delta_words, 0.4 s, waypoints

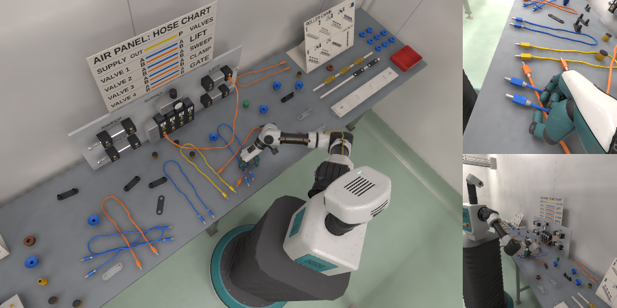R 251 1435 604, 12 93 -35, -95 0 -31, 9, tips 18 30 107, 18 64 108, 6 43 74, -10 40 66, -21 39 60. Base. Camera 2301, 10 90 43, 99 -11 0

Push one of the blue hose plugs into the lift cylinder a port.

R down 10 near 1 tipaway 0t500500500i500499500m500500500r500500500l500500500 B500500500
